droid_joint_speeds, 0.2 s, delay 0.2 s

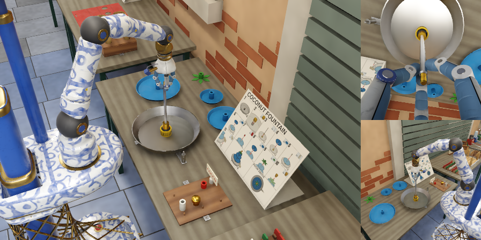R joints -26 21 -6 99 2 59 -54, 488 163 1018, 1 0 -100, 28 96 0, 4, tips 0 -8 146, 16 6 146, -3 3 145. Torso joints 540. Base. Camera -17 -1133 2046, 30 69 -66, 91 -41 0

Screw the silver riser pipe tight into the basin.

[-0.25, 0.05, -0.35, -0.04, 0.19, 0.04, 2.04, 0.90, 0.000, 0.000, 0.000, 0.000, 0.000, 0.000, 0.000, 0.000, 0.000, 0.000, -0.002, -0.002, 0.00]
